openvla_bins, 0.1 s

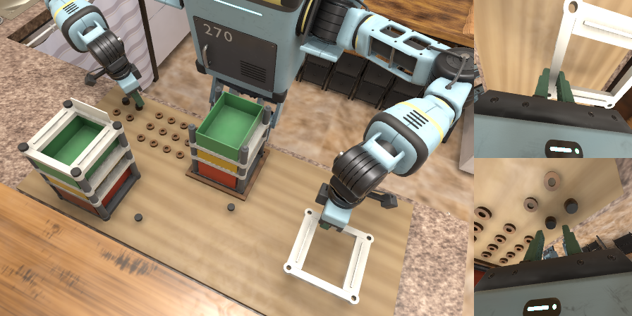R -312 -187 1053, 12 45 89, -57 -70 43, 36. L 204 140 764, -5 56 83, -42 74 -52, 15. Base. Camera 845, 5 -55 -83

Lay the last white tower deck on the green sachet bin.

128 128 128 128 128 128 83 120 111 124 128 128 128 1 128 128 128
